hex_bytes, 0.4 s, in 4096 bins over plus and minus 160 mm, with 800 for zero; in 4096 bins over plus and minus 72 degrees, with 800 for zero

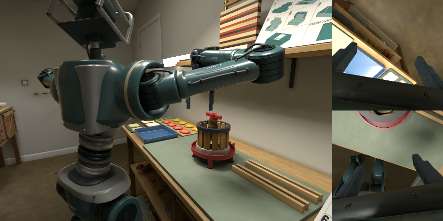R 140 139 742, 1 100 0, 86 -1 -51, 90. L -380 108 1062, 0 100 0, -82 0 57, 110. Base. Camera 461, 0 20 98, 100 2 0

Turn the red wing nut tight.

done
